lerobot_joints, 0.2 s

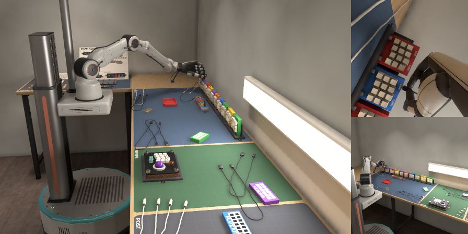R joints -41 65 59 86 -56 -119, 857 395 126, 72 -65 -23, 67 74 2, 0, tips 20 52 156, 26 76 156, 9 64 89, -14 61 79, -32 60 72. Torso joints 498. Base. Camera 351 -1863 659, 12 93 -35, 99 -12 1
{"j1.pos": -41.2, "j2.pos": 64.5, "j3.pos": 59.5, "j4.pos": 86.0, "j5.pos": -56.2, "j6.pos": -118.6, "grip.pos": 0, "thumb_x.pos": 20.1, "thumb_y.pos": 51.9, "thumb_z.pos": 155.8, "index_x.pos": 26.3, "index_y.pos": 76.4, "index_z.pos": 156.2, "middle_x.pos": 9.4, "middle_y.pos": 64.0, "middle_z.pos": 88.6, "ring_x.pos": -14.1, "ring_y.pos": 61.3, "ring_z.pos": 79.2, "little_x.pos": -31.6, "little_y.pos": 59.6, "little_z.pos": 71.7, "t1.pos": 498.4, "forward.pos": 0.0, "left.pos": 0.0, "turn_left.pos": 0.0}

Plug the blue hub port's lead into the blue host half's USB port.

{"j1.pos": -41.1, "j2.pos": 65.7, "j3.pos": 59.4, "j4.pos": 85.6, "j5.pos": -56.2, "j6.pos": -117.9, "grip.pos": 0, "thumb_x.pos": 29.2, "thumb_y.pos": 82.9, "thumb_z.pos": 135.7, "index_x.pos": 33.4, "index_y.pos": 49.1, "index_z.pos": 136.1, "middle_x.pos": 9.4, "middle_y.pos": 64.0, "middle_z.pos": 88.7, "ring_x.pos": -14.2, "ring_y.pos": 61.3, "ring_z.pos": 79.2, "little_x.pos": -31.0, "little_y.pos": 59.7, "little_z.pos": 71.8, "t1.pos": 497.7, "forward.pos": 0.0, "left.pos": 0.2, "turn_left.pos": 0.0}
